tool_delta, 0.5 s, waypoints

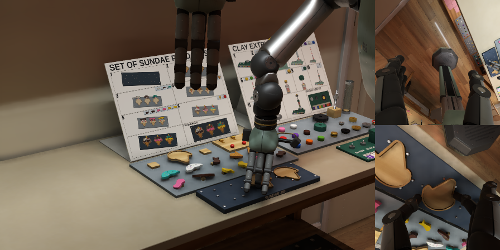R 225 733 1537, 0 100 -1, -25 -1 -97, 63, tips 0 -42 145, 23 94 136, 0 39 147, -23 94 137. L 24 258 935, 0 100 0, 4 0 100, 126, tips 0 76 145, 23 -74 147, 0 -74 147, -23 -74 147. Base. Camera 765, 1 36 93, 100 -4 0

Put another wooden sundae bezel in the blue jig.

R500500500500500500502t500499500i500501500m500501500r500497502 L500500500500500500500 B500500500
